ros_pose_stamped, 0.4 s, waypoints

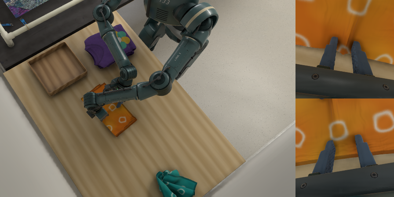R 479 182 817, 42 4 -91, 9 -100 -1, 36. L 574 193 815, -14 -1 -99, -10 99 0, 26. Base. Camera 789 751 2298, -28 -30 -91, -80 60 4
right_pose: {position: {x: 0.4794, y: 0.1816, z: 0.8166}, orientation: {x: -0.976, y: -0.045, z: -0.214, w: 0.013}}
right_gripper: {position: 0.0363}
left_pose: {position: {x: 0.5735, y: 0.1929, z: 0.8146}, orientation: {x: 0.050, y: -0.996, z: 0.002, w: 0.069}}
left_gripper: {position: 0.0259}
base: {forward: 0.0000, left: 0.0000, turn_left: 0.000}

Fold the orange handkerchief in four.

right_pose: {position: {x: 0.4794, y: 0.1815, z: 0.8136}, orientation: {x: -0.976, y: -0.044, z: -0.211, w: 0.013}}
right_gripper: {position: 0.0364}
left_pose: {position: {x: 0.5731, y: 0.1938, z: 0.8126}, orientation: {x: 0.050, y: -0.996, z: 0.002, w: 0.069}}
left_gripper: {position: 0.0359}
